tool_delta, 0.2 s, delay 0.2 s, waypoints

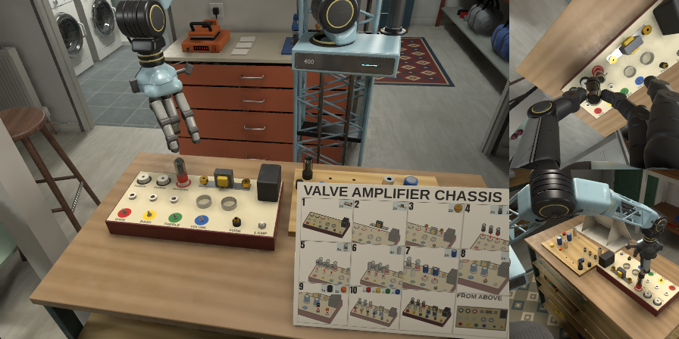R -252 476 818, 4 100 -4, 58 -6 -81, 21, tips 0 -24 175, 30 95 176, 0 21 177, -30 95 176. Base. Camera 708, -3 61 79, 100 5 0

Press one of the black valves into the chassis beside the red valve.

R454478558499500501485t500530486i500500500m500457476r500500500 B500500500
